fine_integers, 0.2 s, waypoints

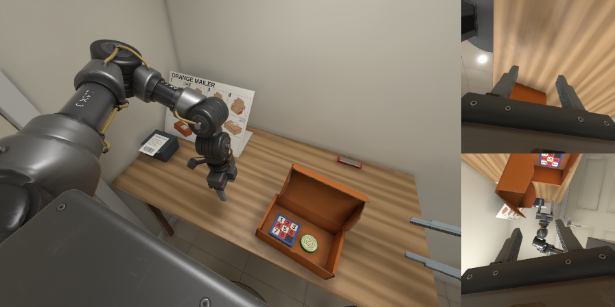R 395 -244 283, 16 88 -44, -94 0 -35, 60. L 411 196 118, 2 -17 -98, 99 14 -1, 67. Base. Head 27 49. Camera 119 34 687, 58 30 -76, 45 -89 0
39494,-24396,28260,-16248,13005,6192,5963,41062,19571,11803,19765,22693,-1799,6669,0,0,0,4694,8609

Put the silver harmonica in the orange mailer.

39575,-24364,28298,-16265,13032,6203,5963,41062,19618,11775,19781,22662,-1827,6669,2960,154,1153,4694,8609
